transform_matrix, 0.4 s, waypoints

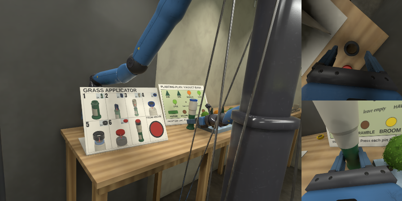R 487 -54 51, 84 44 -31, 47 -88 0, 41. L 429 577 71, -18 13 -98, 61 79 -1, 84. Base. Camera -559 440 372, 96 -19 -18, -18 -98 7
right matrix: 0.272 0.469 0.841 0.487 0.149 -0.883 0.444 -0.054 0.951 0.005 -0.310 0.051; gripper: 0.041
left matrix: -0.773 0.608 -0.179 0.429 0.594 0.794 0.131 0.577 0.222 -0.005 -0.975 0.071; gripper: 0.084
base: 0.000 0.000 0.000

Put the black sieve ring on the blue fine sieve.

right matrix: 0.269 0.469 0.841 0.487 0.151 -0.883 0.444 -0.054 0.951 0.008 -0.309 0.051; gripper: 0.031
left matrix: -0.774 0.608 -0.175 0.427 0.592 0.794 0.141 0.580 0.225 0.006 -0.974 0.024
